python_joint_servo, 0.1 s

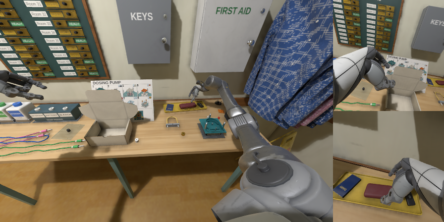R joints 37 54 10 52 -122 67 -170, 741 -591 897, 20 39 -90, 88 -48 -1, 48, tips 11 6 134, 16 95 135, 7 47 81, -11 43 71. L joints 53 60 -15 93 -94 60 -137, 681 197 1170, 14 -73 -67, -98 1 -21, 26, tips 14 -21 134, 16 -81 135, 7 -47 80, -11 -43 71. Torso joints 645. Base. Head -28 37. Camera 132 -42 1358, 71 -38 -60, -47 -88 0
right.servo_j([0.640, 0.944, 0.175, 0.900, -2.129, 1.161, -2.965])
right.gripper.move(0.048)
right.move_thumb(0.011, 0.006, 0.134)
right.move_index(0.016, 0.095, 0.135)
right.move_middle(0.007, 0.047, 0.081)
right.move_ring(-0.011, 0.043, 0.071)
left.servo_j([0.926, 1.056, -0.269, 1.618, -1.633, 1.044, -2.399])
left.gripper.move(0.026)
left.move_thumb(0.014, -0.021, 0.134)
left.move_index(0.016, -0.081, 0.135)
left.move_middle(0.007, -0.047, 0.080)
left.move_ring(-0.011, -0.043, 0.071)
torso.move(0.645)
base.move(0.000, 0.000, 0.000)
head.move(-0.489, 0.640)

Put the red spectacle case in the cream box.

right.servo_j([0.636, 0.936, 0.172, 0.890, -2.128, 1.146, -2.973])
right.gripper.move(0.049)
right.move_ring(-0.011, 0.044, 0.072)
left.servo_j([0.927, 1.055, -0.270, 1.617, -1.633, 1.045, -2.399])
left.move_thumb(0.013, -0.021, 0.135)
left.move_middle(0.007, -0.047, 0.081)
